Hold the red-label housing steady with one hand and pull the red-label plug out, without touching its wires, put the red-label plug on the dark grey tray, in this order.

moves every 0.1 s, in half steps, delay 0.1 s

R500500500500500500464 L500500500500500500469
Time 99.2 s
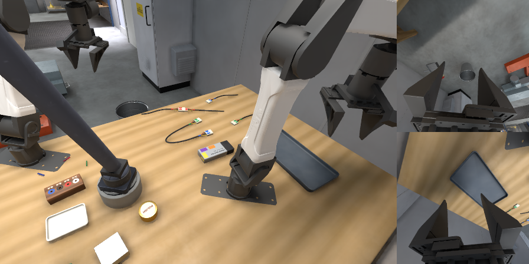C540 R598577347501600500401501515075 L400583435501600499401501513075

R490500505499504501500 L507498498503504497500
R472500512499508504500 L521498498505510494500
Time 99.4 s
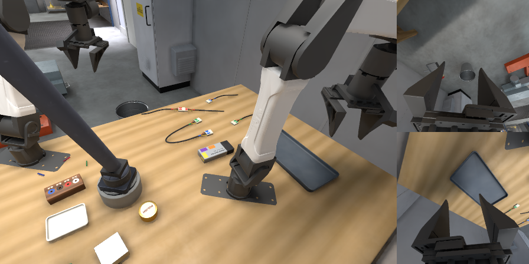C540 R598577347501600500401501515039 L400583435501600499401501513044

R450502527499516507500 L538496494510518490500
R427506546498526511500 L555498491515526484500
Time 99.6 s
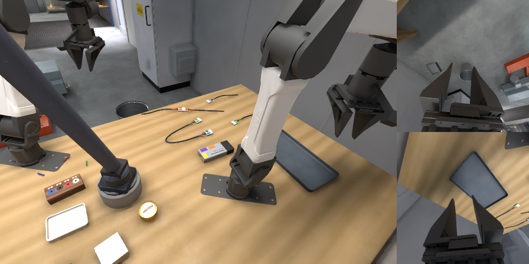C540 R598577348500600500401500516039 L401583434502600500401502514044

R402512564498536514500 L575498488519536480500
R382514576496548516500 L589494487525544474500
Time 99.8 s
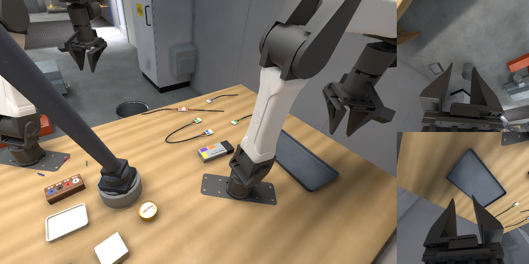C540 R594578352498600499402498519039 L404584433504600501402504520044

R371520585494556519500 L599494491529548472500
R367526589489564523500 L602496494530552471500
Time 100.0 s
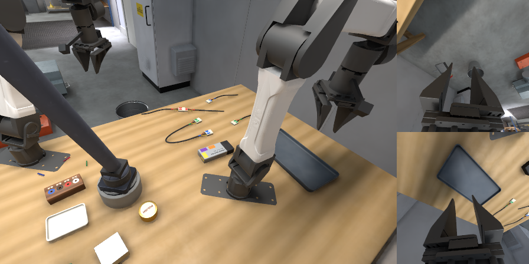C540 R585580359494600498404495528039 L411584431510599505406508532044

R366528591485568527500 L606500495530554471500
R365528592484572529500 L606502495529554469500
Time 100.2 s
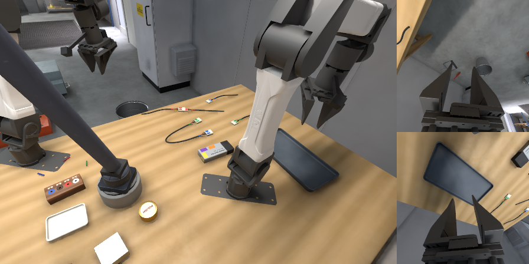C540 R577581365490599498408492538039 L418584430516598508410511543044

R367526595483572530500 L607502496530554468500
R370520601481572532500 L607500496530554468500
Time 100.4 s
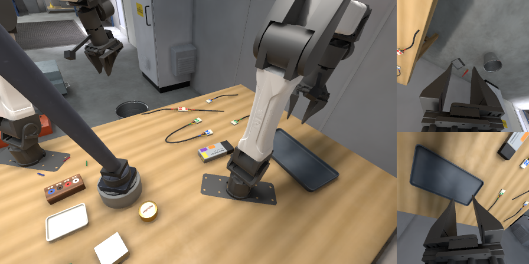C540 R569583371484599496414488549039 L424585429523597511416514553044

R372520605483572530500 L609498495530554468500
R372526605483572527500 L610496493531554466500
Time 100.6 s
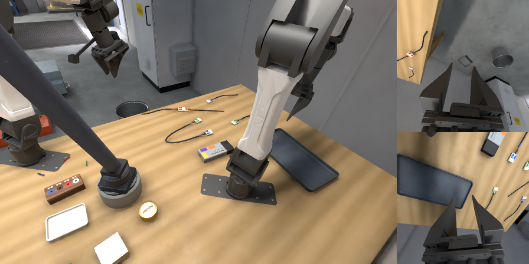C540 R561584377477597495421485559039 L430586428529595512423516562044

R371528606483570527500 L612496495531556466500
R371528609485570525500 L612496492531556466500
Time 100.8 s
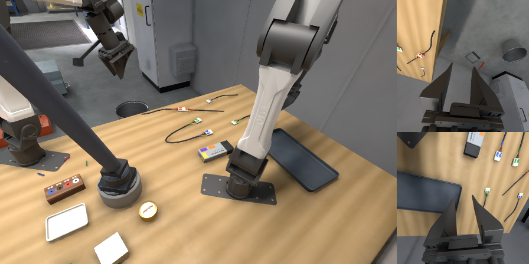C540 R554585383472596494429483569039 L437586427536592513432517571044

R371528612485570525500 L612496492531556466500
R371528612485570525500 L612496492531556466500
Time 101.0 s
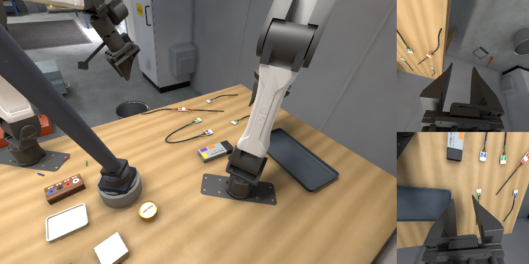C540 R546587390467594495439483577039 L443587426543589513441517579044

R371530612485570525500 L612506492530556468500
R369532613482570525500 L612522492526554469500
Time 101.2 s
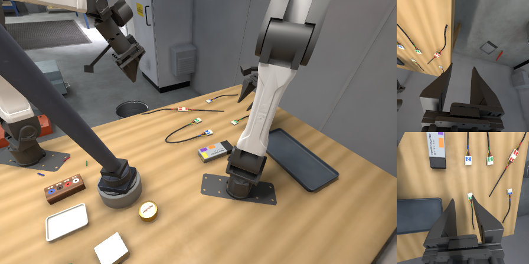C540 R540588395464593497446482582039 L448587425548587513449516584044

R369538613480568525500 L612532492524554471500
R369544613477568525500 L614536492524554471500
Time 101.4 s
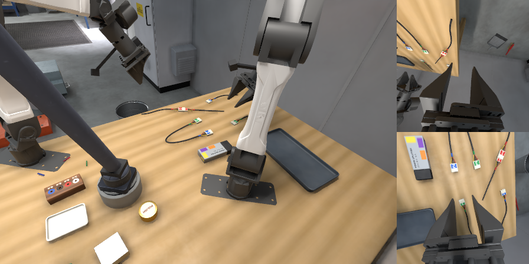C540 R532589401460592498457483589039 L454588424554584511459514590044

R371546615475564523500 L616544490523554469500
R375546616477560522500 L617554489522554471500
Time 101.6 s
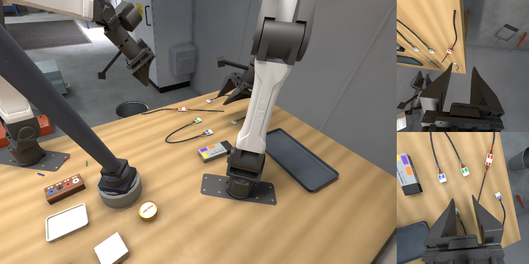C540 R523592407456590499468485594039 L461590423559580509469512594044

R388546609478554521500 L608558486520550472500
R403542595478546518500 L597558487520544475500
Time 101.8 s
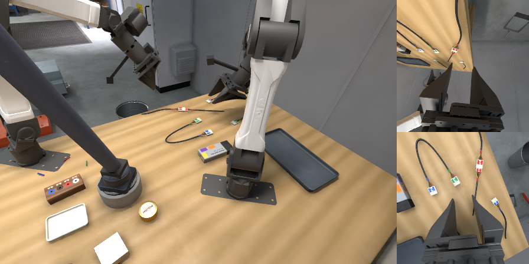C540 R515596413452588498478490597039 L467593422564577506480510598044

R424534582482540516500 L583550490519538477500
R443524570488532513500 L566542493516530480500
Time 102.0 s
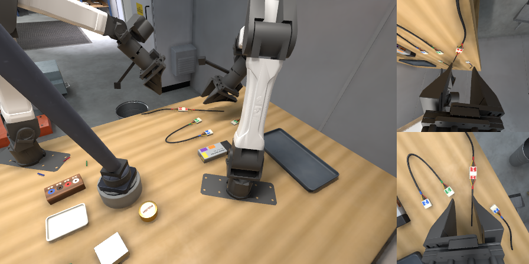C540 R509600418449586497488496599039 L474597421568573502490506599044

R458516557492524512500 L551532498512522484500
R470510543495518509500 L538526500509516487500
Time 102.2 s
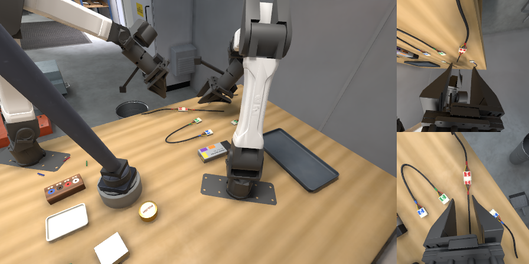C540 R506601421448585498493498600039 L477599421571571501495503600044

L525520499505512491500
hold
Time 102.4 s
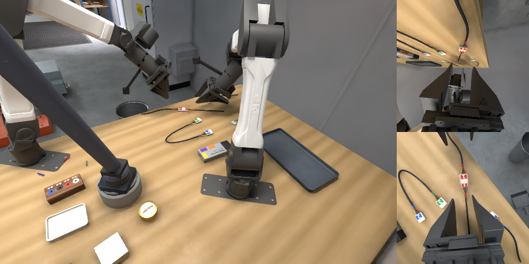C540 R505601422447585498495499600039 L478599421572570501496502600044

L511518494
R489498517
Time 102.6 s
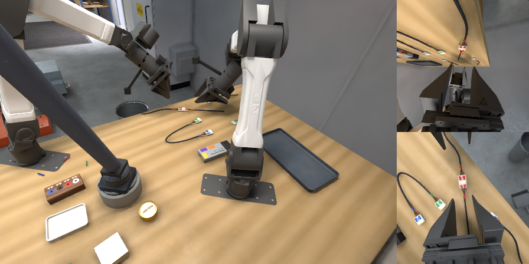C540 R505601422447585499497500600039 L479599422573569502497501600044

hold
R489510509499502501500 L515518495497504497500
R487528499494502497500 L530516503496504496500
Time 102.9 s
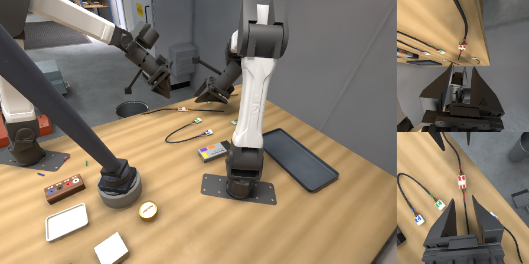C540 R505601423447585499497500600039 L479599422573569501497501600044

R477544495490504496500 L546528507493502493500
R467560494488506495500 L560546509487502493500
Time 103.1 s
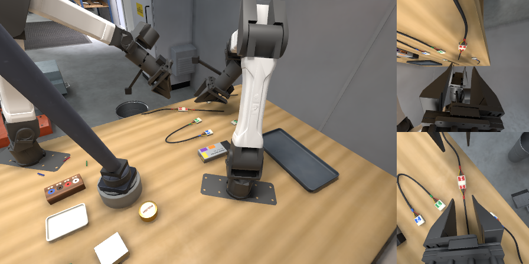C540 R505602423447585499497500600039 L479600422573569501498501600044

R461568491486508495500 L570552510486502492500
R464570491486510495500 L570550510487502491500
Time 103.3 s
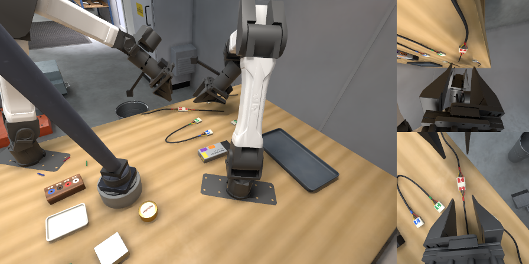C540 R502604423447585498498501600039 L482603422572569499498504600044

R472562498 L561542508
R480550504 L550530505493502490500
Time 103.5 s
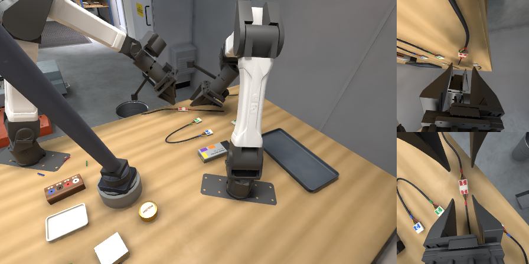C540 R499608421447585495499505600039 L486609422573569496498508600044

R489540506496508496500 L541518506
R493532504
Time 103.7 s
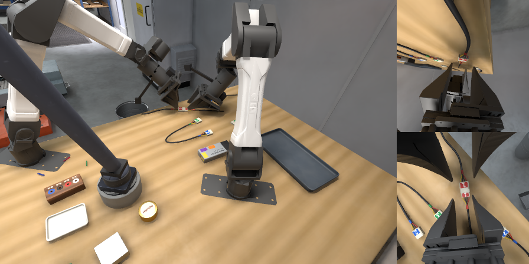C540 R498610422447585496500505600039 L487611422573568494498510599044

L529500508500502492500
hold
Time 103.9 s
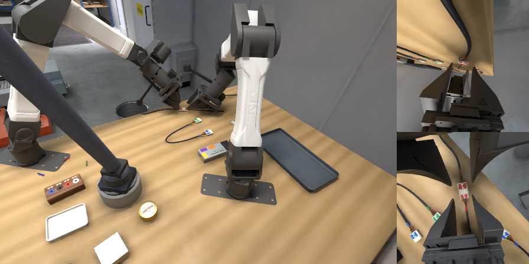C540 R498610422447585497501505600039 L488612423573568494498510599044

hold
hold
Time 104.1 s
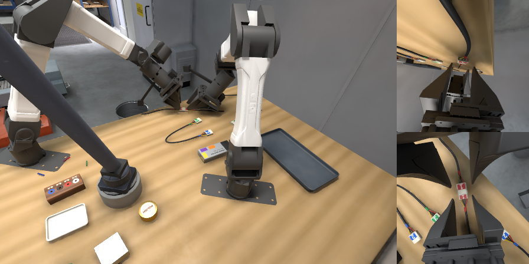C540 R498610423447585497502505600039 L488611423574567495498510599044

R498522493 L518500501
R497526492 L512514492496502499500
R496532493 L505526486494504500500
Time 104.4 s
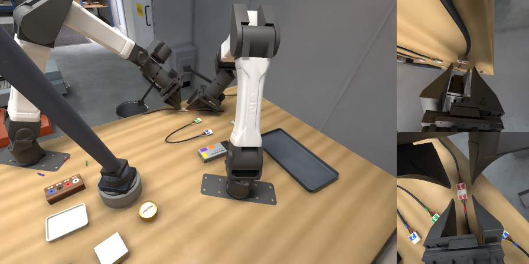C540 R498611423447585497502505600039 L488611423574567495498510599044

R494536492 L504532484493504502500
R494538492496500496500 L504534484
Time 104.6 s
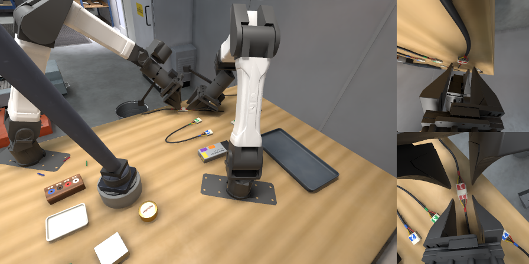C540 R497612423448585497502505600039 L489612423574568494498511599044

R496538493 L502536486
R496536493 L504534487
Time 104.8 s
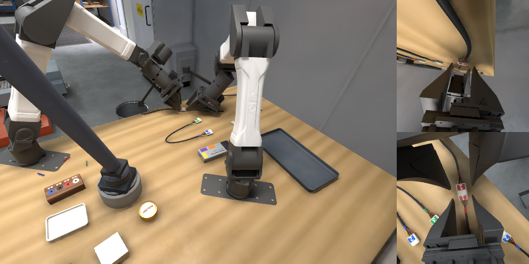C540 R497612422448585497502505600039 L488613422573568494498511599044

R497536494 L504534487
R500534494 L502534486
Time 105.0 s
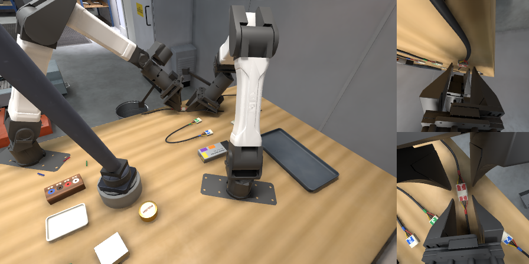C540 R497613422448585497502505600039 L489614423573568494499511599044

R500532494 L502532486
hold
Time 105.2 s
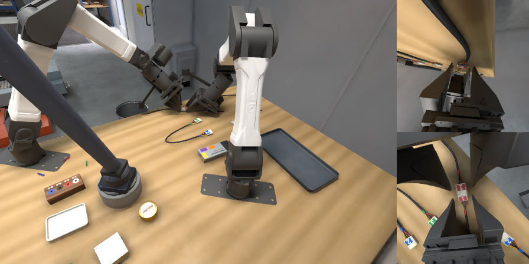C540 R497614422448585497502505600039 L489615422573568493499511599044

hold
R500524494
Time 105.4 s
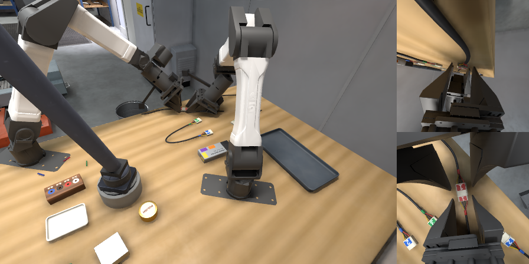C540 R497614422448585497502505600039 L489615423574567494499511599044

R500522494496500496461 L501524487496502502460
R501516496497500497500 L498518490494500503460
R504510498498500496500 L494514492496500504460
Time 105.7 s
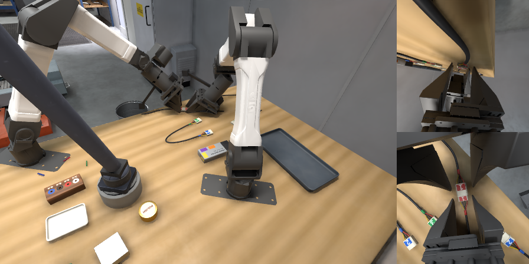C540 R497614422448585497502505600020 L489615422574567493499511599023

L491514497497498506477
hold
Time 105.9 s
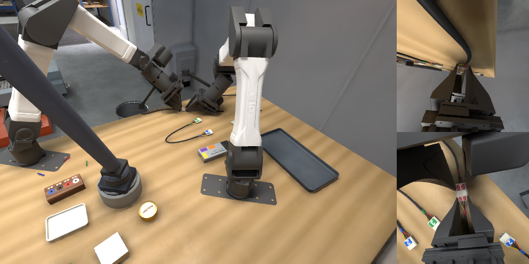C540 R498615423449586497503505600020 L488615423573568494498511599022

hold
L493512496
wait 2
R538524503499504483500 L472522495493494513500
R572536507498510470500 L450532495489490520500
R602550508497514456500 L432542491487488529500
R629560505495516446500 L413552485481484537500
R649566505492520438500 L400560481479482543500
R669572504492522430500 L390566477476482546500
R680576504492522427500 L380570476475480550500
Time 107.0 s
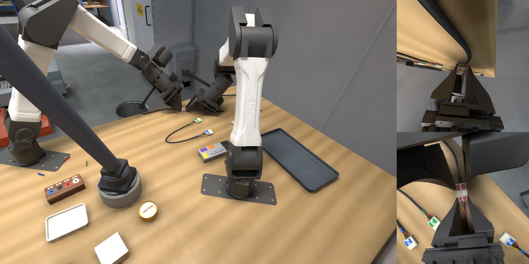C540 R499615423449586497503506600020 L488615423573568494498511599022

R688580503492522421500 L372572473472478553500
R697584503492524418500 L363574474471476555500
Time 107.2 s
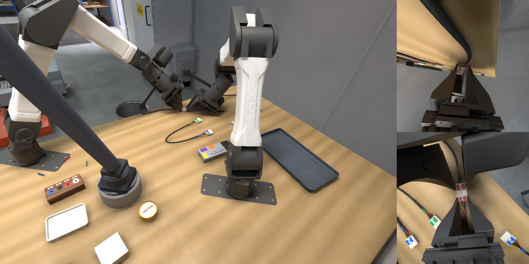C540 R500615423450586497504506600020 L489616423573568495498510599022

R702586503490524414500 L356576470469476559500
R701586502 L355576471
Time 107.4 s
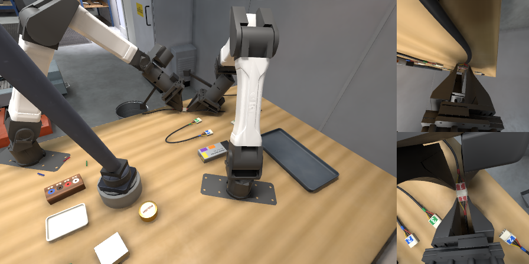C540 R500615423450586497504506600020 L489616423573568495498510599022

hold
hold
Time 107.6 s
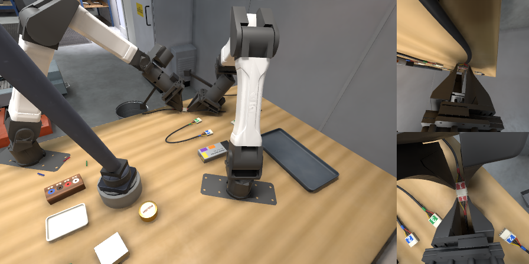C540 R501615423450586497504506600020 L489616423573568495498510599022

R695586502
L356576470
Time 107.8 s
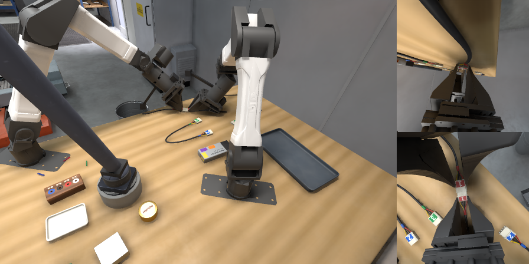C540 R506615424454589499508505599020 L487616424572569495496511599022

L369576468471480555500
hold
